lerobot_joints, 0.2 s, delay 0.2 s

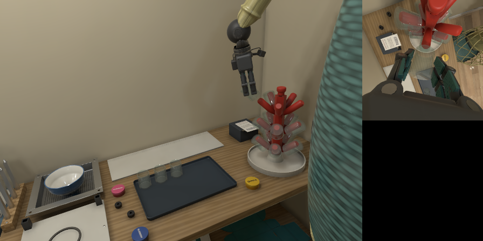R joints 149 26 1 120 -51 -45 -6, 595 -388 360, -12 -16 -98, -60 80 -6, 50. Torso joints 818. Camera 72 430 673, 70 -58 -42, -67 -74 -9
{"j1.pos": 148.8, "j2.pos": 26.2, "j3.pos": 1.3, "j4.pos": 119.7, "j5.pos": -51.2, "j6.pos": -45.0, "j7.pos": -5.7, "grip.pos": 45, "t1.pos": 817.9}

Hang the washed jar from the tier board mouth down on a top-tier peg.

{"j1.pos": 148.6, "j2.pos": 26.3, "j3.pos": 0.4, "j4.pos": 120.4, "j5.pos": -52.1, "j6.pos": -43.8, "j7.pos": -5.5, "grip.pos": 36, "t1.pos": 817.9}
